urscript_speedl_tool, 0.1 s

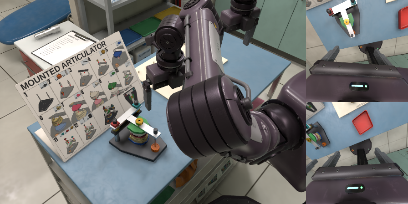R 257 466 705, 0 100 0, 88 0 47, 110. L 48 525 526, 0 100 0, 88 0 47, 110. Base. Camera 791, 1 72 70, 100 -1 0

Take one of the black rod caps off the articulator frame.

speedl(in_tool([-0.001, 0.004, -0.001, 0.00, 0.00, 0.00]), a=5) # right
rq_move(0) # right
speedl(in_tool([-0.001, 0.003, -0.001, 0.00, 0.00, 0.00]), a=5) # left
rq_move(0) # left
set_base([-0.002, 0.018, -0.07])
